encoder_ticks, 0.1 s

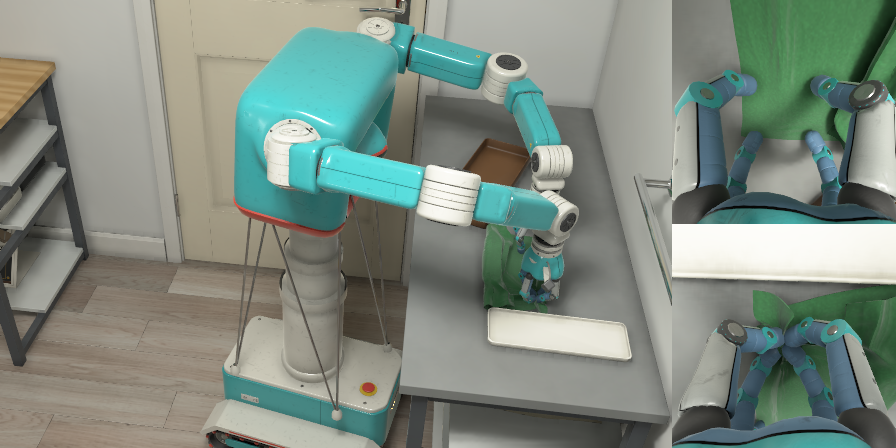R joints 99 38 -106 78 -73 62 87, 539 -153 8, 1 0 -100, -83 55 -1, 1, tips 0 -7 118, 9 0 116, 0 7 116, -11 0 118. L joints 88 20 -80 68 -92 82 -58, 511 20 15, -1 1 -100, -56 -83 0, 62, tips 0 37 123, 38 0 123, 0 -38 123, -38 0 123. Torso joints 332. Base. Camera 514 -1454 1114, -24 76 -60, 95 32 2
3170,2479,840,2936,1220,2756,3042,1,0,-7,118,9,0,116,0,7,116,-11,0,118,3054,2276,1136,2827,1005,2976,1385,62,0,37,123,38,0,123,0,-38,123,-38,0,123,332,0,0,2048

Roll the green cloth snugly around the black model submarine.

3162,2474,838,2926,1219,2752,3037,0,0,14,100,-21,0,91,0,-21,91,21,0,88,3044,2267,1129,2814,998,2965,1379,63,0,38,123,38,0,123,0,-38,123,-39,0,123,332,0,0,2048
